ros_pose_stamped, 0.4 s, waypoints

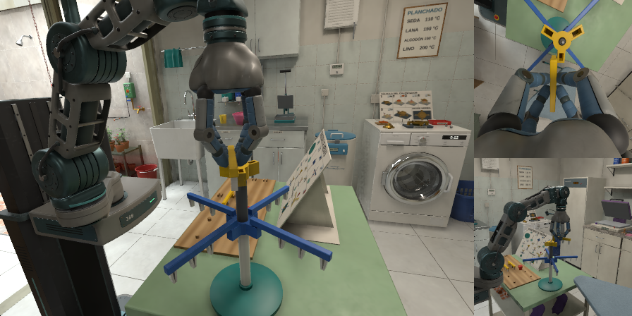R 563 -177 364, -1 0 -100, 91 -42 0, 15, tips 0 -17 157, 18 0 157, 0 18 157, -18 0 157. Base. Camera 676 -520 471, -28 91 -30, 96 28 -5
pose: {position: {x: 0.5629, y: -0.1773, z: 0.3638}, orientation: {x: -0.841, y: -0.541, z: 0.003, w: 0.001}}
gripper: {position: 0.0154}
thumb: {thumb_x: 0.0000, thumb_y: -0.0168, thumb_z: 0.1570}
index: {index_x: 0.0184, index_y: 0.0000, index_z: 0.1571}
middle: {middle_x: 0.0000, middle_y: 0.0176, middle_z: 0.1570}
ring: {ring_x: -0.0177, ring_y: 0.0000, ring_z: 0.1571}
base: {forward: 0.0000, left: 0.0000, turn_left: 0.000}

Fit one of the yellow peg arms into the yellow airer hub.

pose: {position: {x: 0.5628, y: -0.1777, z: 0.3618}, orientation: {x: -0.841, y: -0.540, z: 0.001, w: -0.001}}
gripper: {position: 0.0008}
thumb: {thumb_x: 0.0000, thumb_y: -0.0038, thumb_z: 0.1508}
index: {index_x: -0.0023, index_y: -0.0005, index_z: 0.1459}
middle: {middle_x: 0.0020, middle_y: -0.0023, middle_z: 0.1451}
ring: {ring_x: 0.0023, ring_y: -0.0010, ring_z: 0.1461}
